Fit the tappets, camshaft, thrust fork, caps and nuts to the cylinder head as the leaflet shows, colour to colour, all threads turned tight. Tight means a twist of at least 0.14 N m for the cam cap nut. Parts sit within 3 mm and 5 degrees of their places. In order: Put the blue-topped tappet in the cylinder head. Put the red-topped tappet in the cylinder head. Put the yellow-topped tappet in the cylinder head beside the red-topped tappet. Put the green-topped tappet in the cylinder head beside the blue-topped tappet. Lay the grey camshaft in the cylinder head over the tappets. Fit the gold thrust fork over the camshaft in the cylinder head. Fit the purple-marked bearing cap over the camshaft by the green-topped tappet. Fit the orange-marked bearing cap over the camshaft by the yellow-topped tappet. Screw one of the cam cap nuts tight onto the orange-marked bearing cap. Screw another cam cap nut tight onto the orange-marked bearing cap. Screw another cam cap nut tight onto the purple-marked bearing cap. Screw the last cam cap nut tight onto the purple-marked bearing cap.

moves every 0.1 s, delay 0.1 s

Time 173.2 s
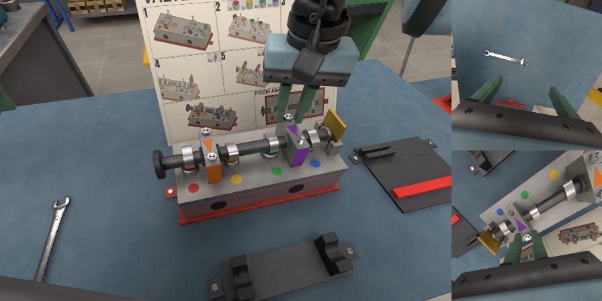C552 R529565320500600500400500500022e592508278 L425551297500600500477500597096e364528263 E508551

R500500500500442500500
R500500500500441500500
R500500500500441500500
R500500500500441500500e501509503
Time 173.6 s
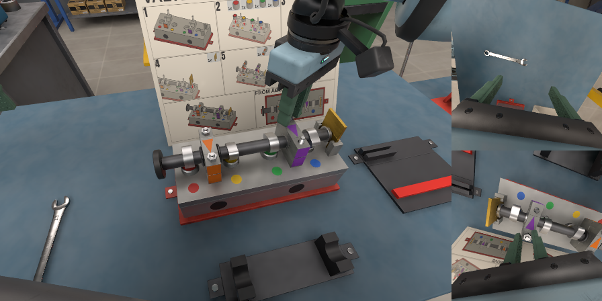C552 R529565320500600500435500424022e593513280 L425551297500600500477500597096e364528263 E508551

R499500500500441500500
R499500500500442500500
R500501500500442500500e501508502
R500500500500441500500
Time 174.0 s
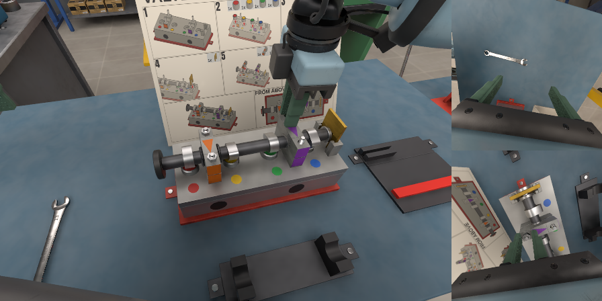C552 R528565320500600500506500400022e594517281 L425551297500600500477500597096e364528263 E508551

R500500500500441500500
R500500500500441500500
R500500500500441500500e499505502
R500500500500442500500
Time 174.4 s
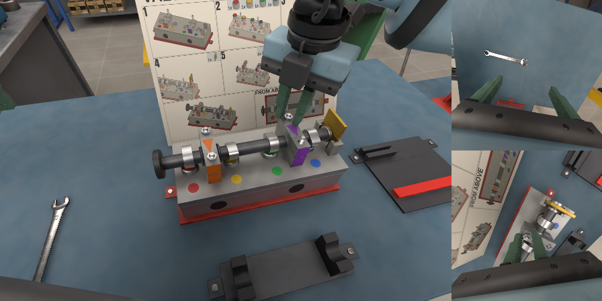C552 R528565320500600500580500441022e594521282 L425551297500600500477500597096e364528263 E508551

R500500500500442500500
R500500500500445500500
R500500500500465500500
R500500500
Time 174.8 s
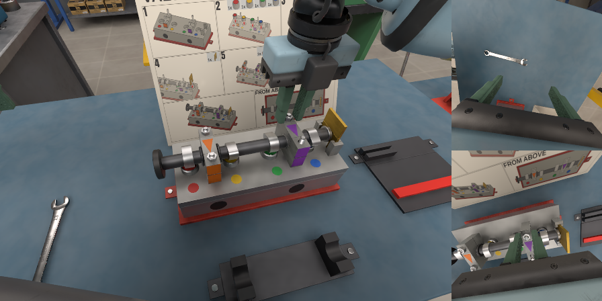C552 R528565320500600500598501521022e594524283 L425551297500600500477500597096e364528263 E508551

R500500500500498500500
hold
hold
R500500500500500500479
hold
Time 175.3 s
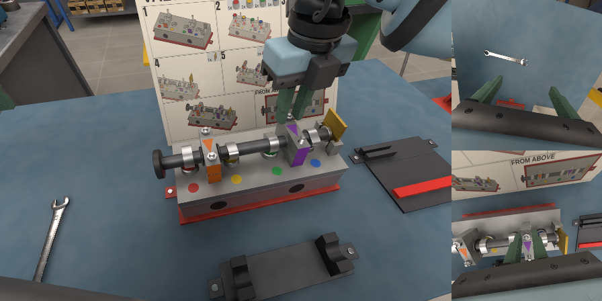C552 R529565320500600500595500532022e594524283 L425551297500600500477500597096e364528263 E508551

hold
hold
R500500500500504500500
R500500500500524500500e499493499
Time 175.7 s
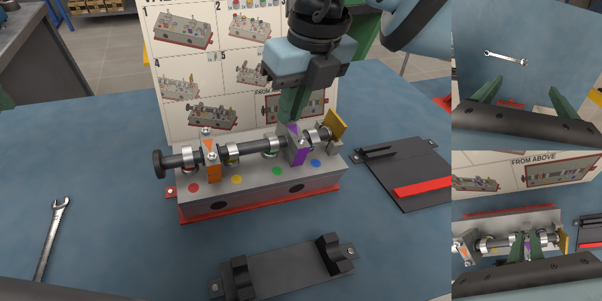C552 R528565320500600500595501532013e594524283 L425551297500600500477500597096e364528263 E508551

R500500500500545500500
R500500500500554500500
R500500500500556500500
R500500500500556500500
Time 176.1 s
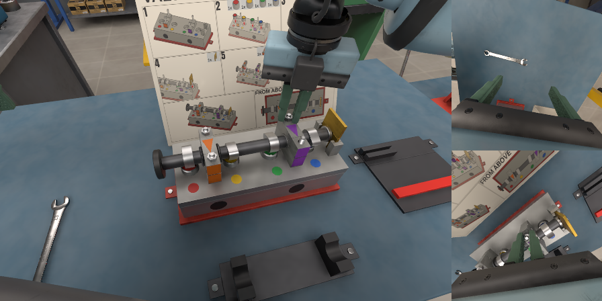C552 R528565320500600500595500468013e594522282 L425551297500600500477500597096e364528263 E508551

R501500500500556500500e501491497
R501500500500556500500
R501500500500557500500
R501500500500557500500
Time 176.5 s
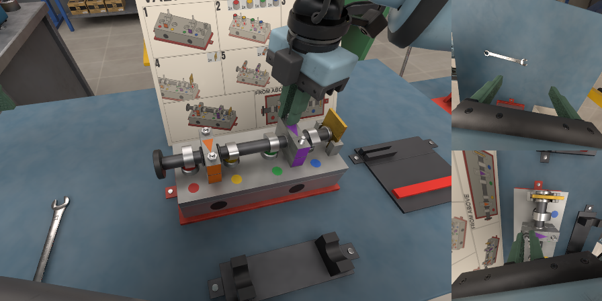C552 R528565320500600500540500408013e594519281 L425551297500600500477500597096e364528263 E508551

R501500500500556500500e500491497
R501501500500556500500
R501501500500557500500e498489497
R501501500500557500500
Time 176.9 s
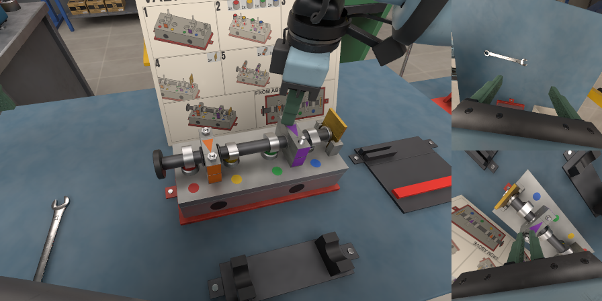C552 R528565320500600500459500409013e594516280 L425551297500600500477500597096e364528263 E508551

R501501500499556500500
R501501500499556500500e498490497
R501501500500556500500
R501501500500556500500
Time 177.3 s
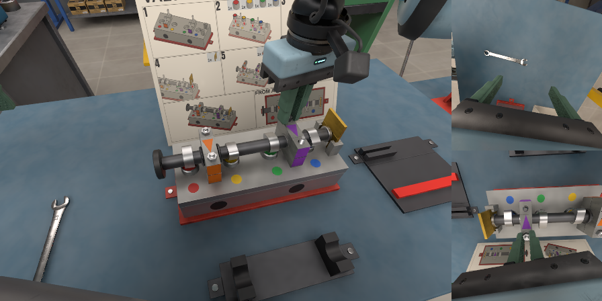C552 R528565320500600500405500470013e593511279 L425551297500600500477500597096e364528263 E508551

R501501500500557500500
R501501500500557500500e497487495
R501501500500553500500
R501501500500534499500
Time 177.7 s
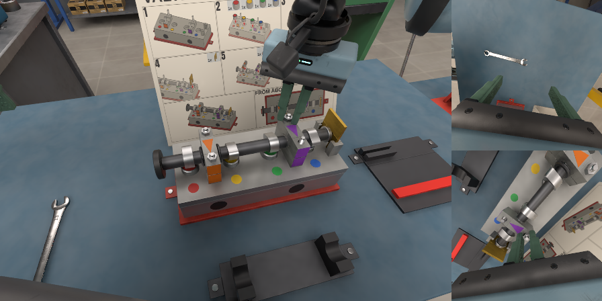C552 R528565320499600500413499549014e592507277 L425551297500600500477500597096e364528263 E508551

R501501500499514499500
hold
hold
R501501500500500500510
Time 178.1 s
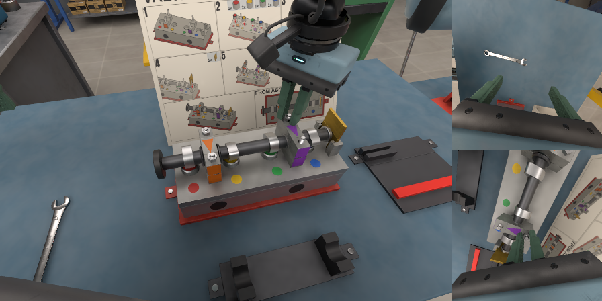C552 R528565320500600500425500566014e591505277 L425551297500600500477500597096e364528263 E508551

hold
hold
hold
R500498500
R500484500
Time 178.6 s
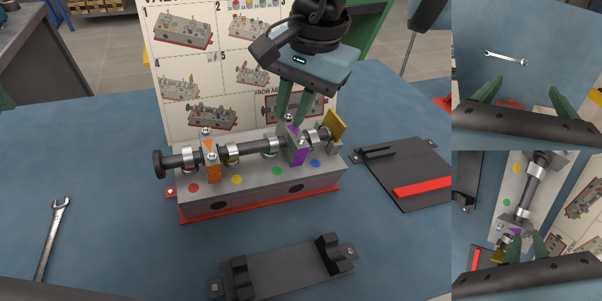C552 R529565320500600500425500566024e592505277 L425551297500600500477500597096e364528263 E508551

R503469500500498500500
R518469497500487500500
R536480494500476500500
R548495493500470500500e538507482
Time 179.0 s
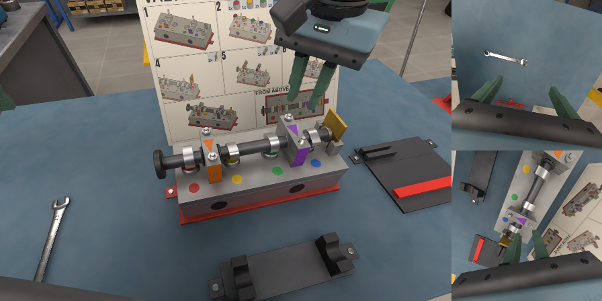C552 R532555319500600500420500560024e594502274 L425551297500600500477500597096e364528263 E508551

R552508492500467500500e541514481
R552513492500465500500e541517479
R552514492500464500500
R553514492500464499500
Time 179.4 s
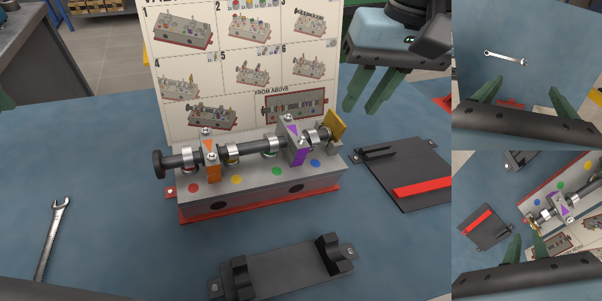C552 R556557316500600500400499510024e611507266 L425551297500600500477500597096e364528262 E508551

R553514492500465499500
R553514492500465500500
R553514492500465500500e528519471
R553514492500465499500e524516471
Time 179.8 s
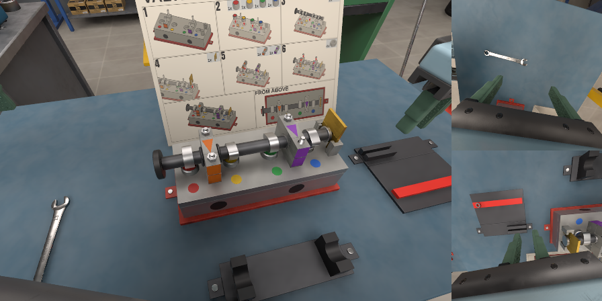C552 R576563313500600500406500465024e626517255 L425551297500600500477500597096e364528262 E508551

R552514492500464499500e521517472
R552514492500464499500e518515472
R552515492500465500500
R547522493500469500500
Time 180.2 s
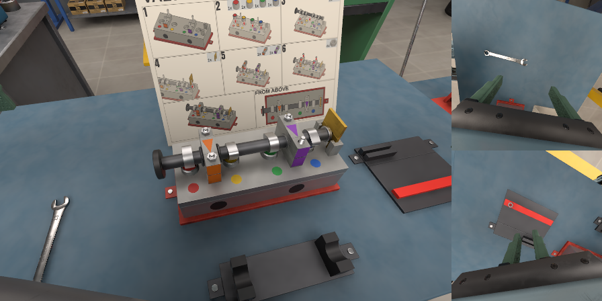C552 R602569309500600500442500419024e635524242 L425551297500600500477500597096e364528262 E508551

R539531494500474499500
R524534497500483499500
R510531499500492500500
R502519500
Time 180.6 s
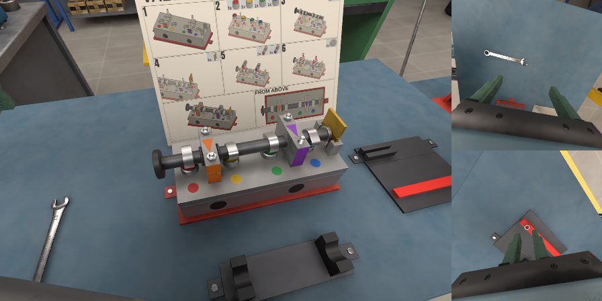C552 R616582306500600500471500404024e640531234 L425551297500600500477500597096e364528263 E508551

R500507500
R499501500
hold
hold
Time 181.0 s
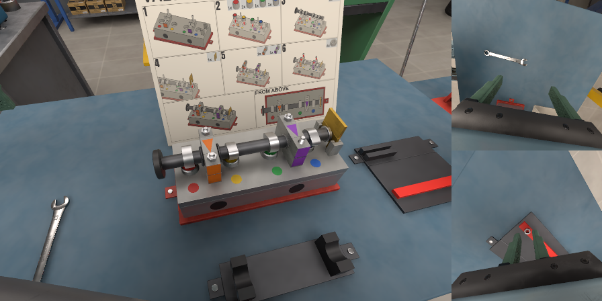C552 R616586306500600500472500404024e640533234 L425551297500600500477500597096e364528263 E508551

hold
R500507499
R500514498500501500500
R500515498
R500512499
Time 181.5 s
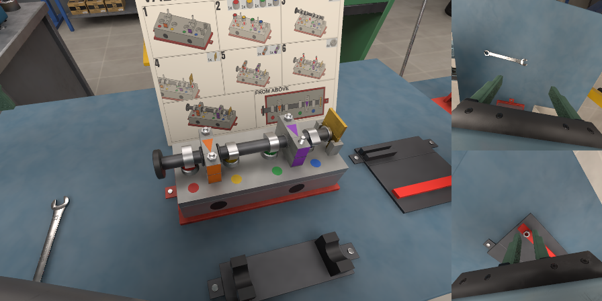C552 R616589306500600500471500404024e641533233 L425551297500600500477500597096e364528263 E508551

hold
R500502500
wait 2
R500500500500500500476
hold
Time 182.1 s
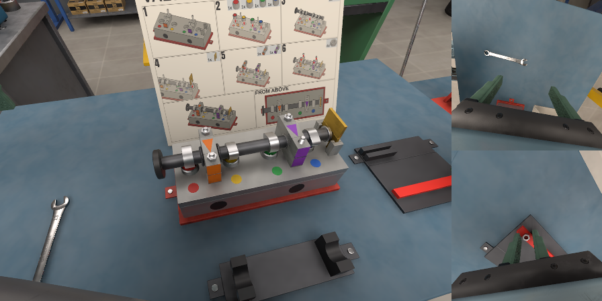C552 R616592306500600500471500404024e641534233 L425551297500600500477500597096e364528263 E508551

hold
hold
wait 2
R497485500500497500500
R491471500500492500500e498488502
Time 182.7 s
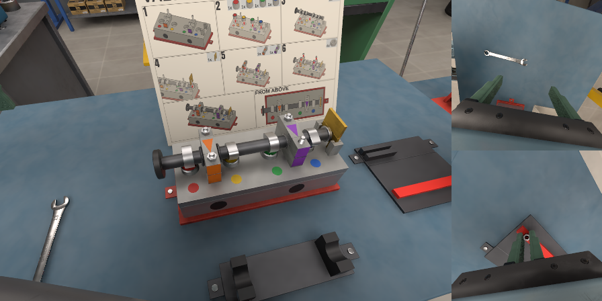C552 R616592306500600500471500404013e641534233 L425551297500600500477500597096e364528263 E508551

R476469500500478500500e495486510
R461475500499464499500e493486515
R453479501500456499500
R451479501500454500500
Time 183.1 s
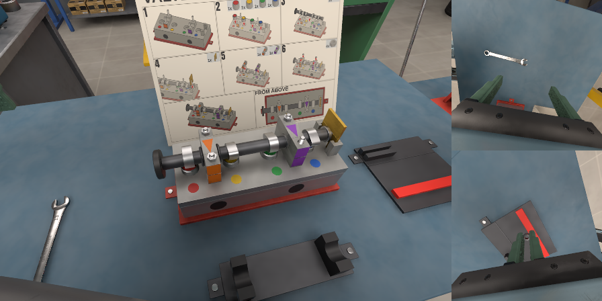C552 R606580306500600500502500400013e639530237 L425551297500600500477500597096e364528263 E508551

R452479500499455501500
R452479500499455500500
R452480501500455500500e482485526
R452480500500454500500e480484526
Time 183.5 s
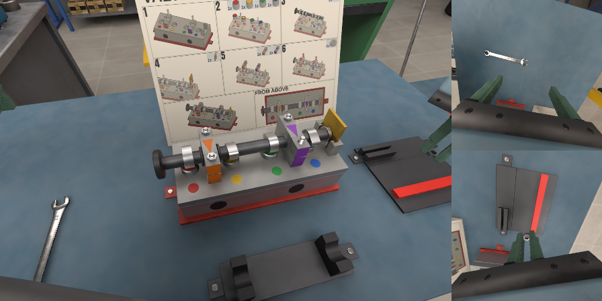C552 R585571306500600500564500423013e633525247 L425551297500600500477500597096e364528263 E508551

R452479500500454500500e478487527
R452479501500455500500e475487528
R452480501499455500500e472487528
R452479501500455500500e470488527
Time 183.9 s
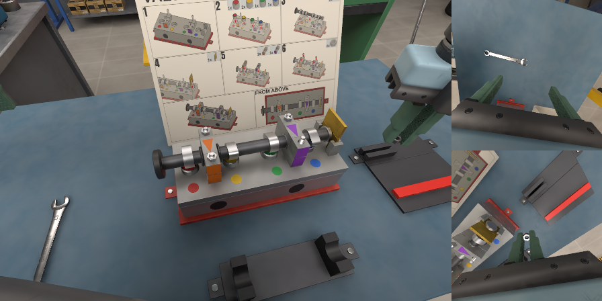C552 R564562306500600500598500481013e623519259 L425551297500600500477500597096e364528263 E508551

R452480500500455500500e467490527
R452481500500455501500e466491525
R454491501500456500500e466496524
R459502501500460500500e469502522
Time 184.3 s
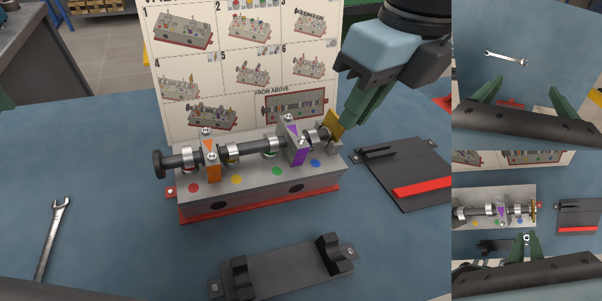C552 R544553306500600500588500547013e609514270 L425551297500600500477500597096e364528263 E508551

R473515500500474500500e482509515
R489524500500489501500e496512507
R498519500500497501500
hold
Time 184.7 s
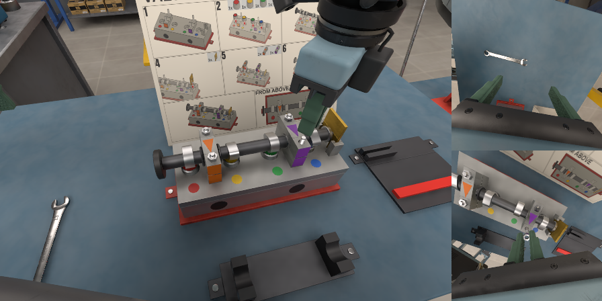C552 R531558307500600500562500578013e601516277 L425551297500600500477500597096e364528263 E508551

R500501500
hold
hold
hold
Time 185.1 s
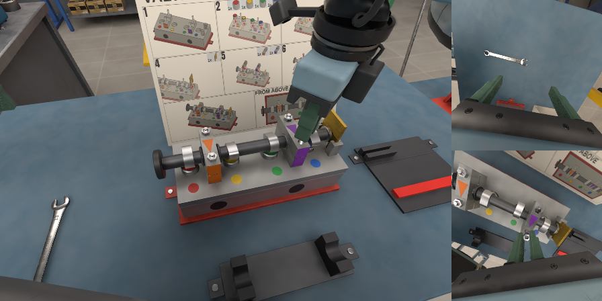C552 R531560307500600500562500578013e601517277 L425551297500600500477500597096e364528263 E508551

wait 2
R500504500
R500507500
R500509500
R500508501
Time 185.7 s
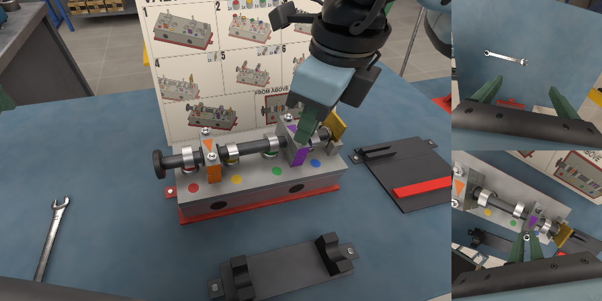C552 R531562307500600500562500578013e601518277 L425551297500600500477500597096e364528263 E508551

R500506500
hold
hold
R501501500500524500500
R501501500500548500500e500491497
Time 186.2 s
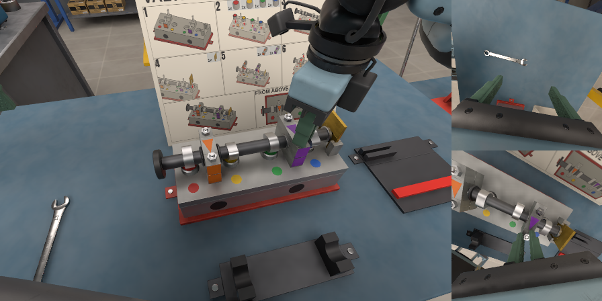C552 R531564307500600500562500578013e602519278 L425551297500600500477500597096e364528263 E508551

R501501500500558500500
R501501500500559500500
R501501500500559500500e499488496
R501501500500559500500
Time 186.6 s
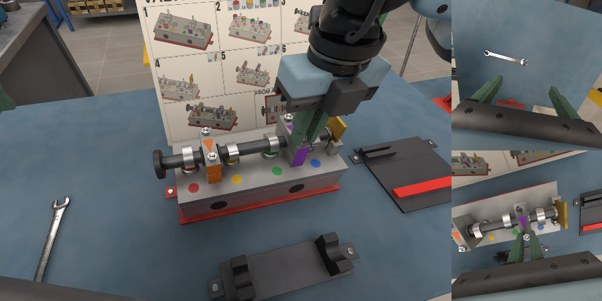C552 R531564307500600500599500512013e602516276 L425551297500600500477500597096e364528263 E508551

R502501500500559500500
R502501499500559500500e499488495
R502501499500559500500
R502501499500559500500e499486494
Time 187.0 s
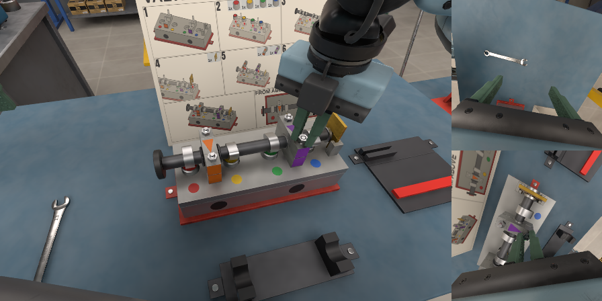C552 R532564307500600500580500440013e601511275 L425551297500600500477500597096e364528263 E508551

R502501499499559500500
R502501499499559500500e497486494
R502501499500559500500
R502501499500559499500
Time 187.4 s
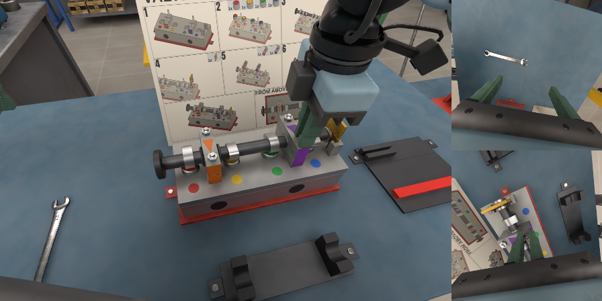C552 R531564307499600500494500400013e600505272 L425551297500600500477500597096e364528263 E508551

R502501498499559499500e494484494
R502501498499559500500
R502502498500559499500
R502502498499559499500e491483493
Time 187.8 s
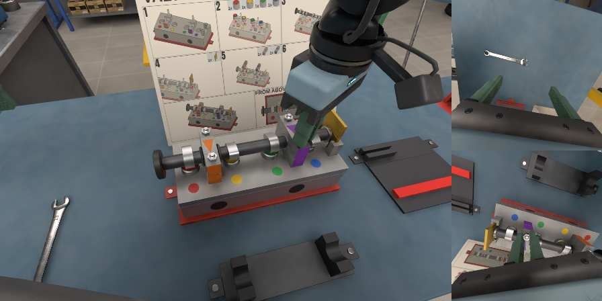C552 R531564307499600500419500441013e599499270 L425551297500600500477500597096e364528262 E508551

R502502498499559499500
R502502498499559499500
R502502499499559499500e488482491
R502502499499559499500
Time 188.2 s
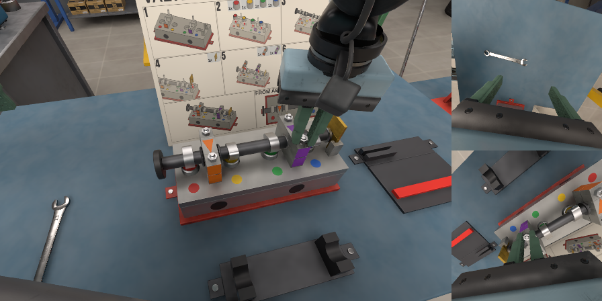C552 R531564307499600501403499524013e595492266 L425551297500600500477500597096e364528263 E508551

R502502499499559499500
R502502499499559500500
R502502499500559499500e492491495
R502502499500555499500e497497499
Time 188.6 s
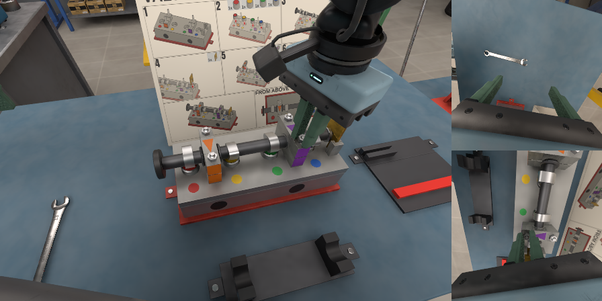C552 R531563307499600500456499590013e590485262 L425551297500600500477500597096e364528263 E508551

R502502499499534499500
R502502499499513500500
hold
hold
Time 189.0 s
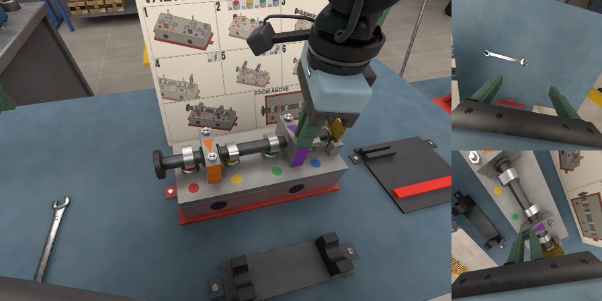C552 R531564307499600500508500600013e589484262 L425551297500600500477500597096e364528263 E508551

R502502499499481499510e515519511
R501501499500462499509e527540522
R501501499500449500500e530555527
R500500500500443500500e522549522
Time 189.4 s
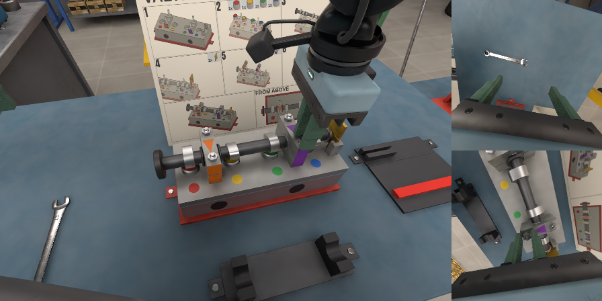C552 R531564307500600500490500600019e594492266 L425551297500600500477500597096e364528263 E508551

R500500500500441500500
R500499500500440500500
R500499500500440500500
R500500500500440500500
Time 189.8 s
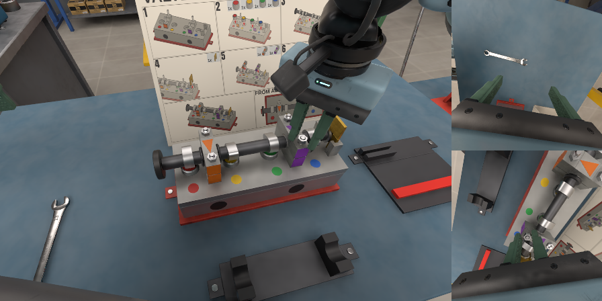C552 R531564307500600500420500559022e601507273 L425551297500600500477500597096e364528262 E508551

R500500500500440500500e502511504
R500500500500440500500
R500500500500443500500e500508503
R500501500500446500500e500503501
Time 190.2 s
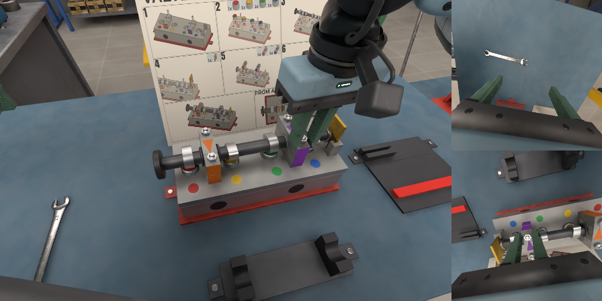C552 R532564307500600500403500475022e601513275 L425551297500600500477500597096e364528262 E508551

R499500500500445500500
R499499500500442500500
R500500500500440500500
R500500500500440500500e501510503
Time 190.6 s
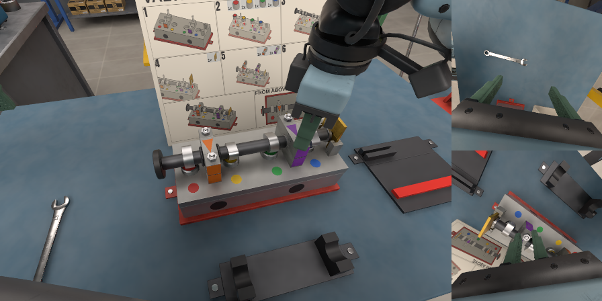C552 R532564307500600500454500411022e601516276 L425551297500600500477500597096e364528263 E508551

R500500500500440500500
R500500500500440500500
R500500500500440500500e501508502
R500500500500440500500
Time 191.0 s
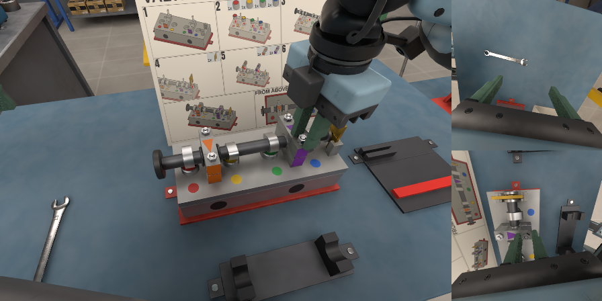C552 R532564307500600500550500413022e602521278 L425551297500600500477500597096e364528263 E508551

R500500500501440500500
R500501500500440500500
R500500500500440500500e499507502
R499500500500441500500
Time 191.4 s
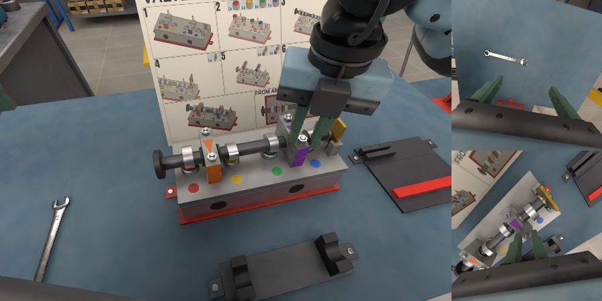C552 R532564307500600500599500484022e602525279 L425551297500600500477500597096e364528263 E508551

R500499500501458500500
R500500500500481500500
hold
hold
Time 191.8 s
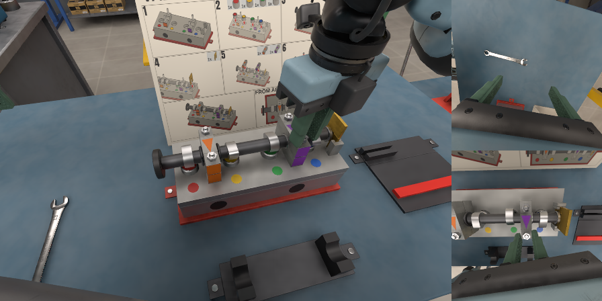C552 R532563307499600500590500543022e601526279 L425551297500600500477500597096e364527263 E508551

R500500500500517500479
R500500500500535500500e501489497
R500500500500548500500e502479494
R501500500500556499500e501479494
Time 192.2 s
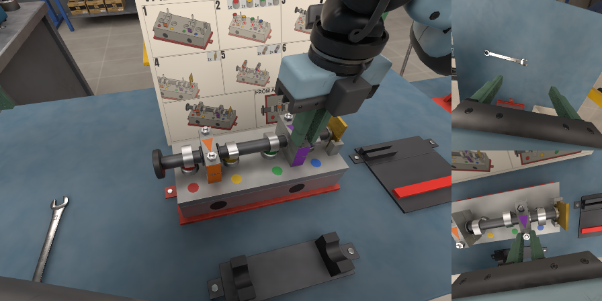C552 R531563306499600500598501520014e601525279 L425551297500600500477500597096e364527263 E508551

R501500500500560500500
R501500500500560500500e501489496
R501500500500560500500
R501500500500560500500e499487496
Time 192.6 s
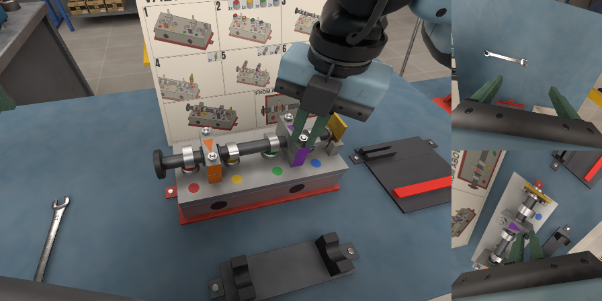C552 R531564307500600500580500439013e602518277 L425551297500600500477500597096e364528263 E508551

R502500500499560500500
R502500500499560500500
R502500500500557500500
R502500499500554499500
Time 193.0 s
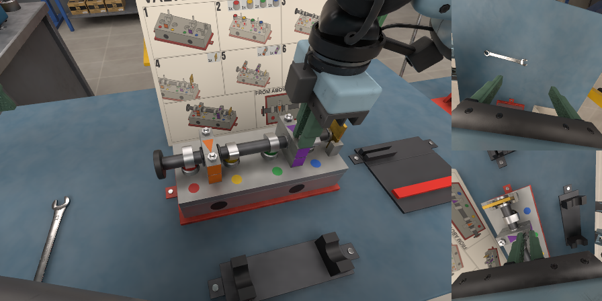C552 R531564307499600500503500400013e602514276 L425551297500600500477500597096e364528263 E508551

R502500499499555499500
R502501499499558500500
R502501499500560500500
R502501499499560499500e497486495
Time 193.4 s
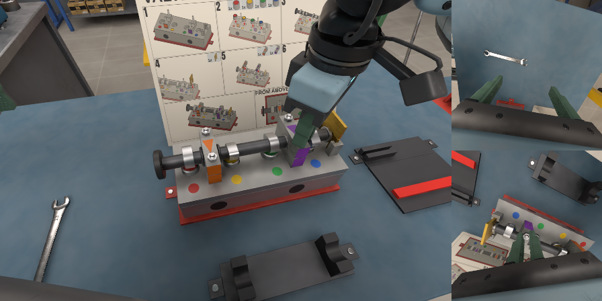C552 R531564307499600500428500430013e601511274 L425551297500600500477500597096e364528262 E508551

R502501498499560499500
R502501498499560499500
R502501498499560500500
R501501498499560500500e495484493
